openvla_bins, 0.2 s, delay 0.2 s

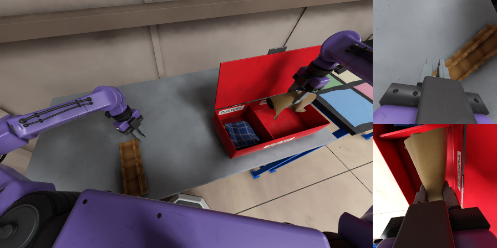R 467 -117 581, 0 56 83, -29 -79 54, 36. L -195 55 581, 29 68 68, -52 70 -48, 16. Base. Head 9 56. Camera 600, 0 -56 -83

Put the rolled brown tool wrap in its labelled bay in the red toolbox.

129 128 128 128 128 128 90 128 128 128 128 128 128 42 128 128 128 128 128
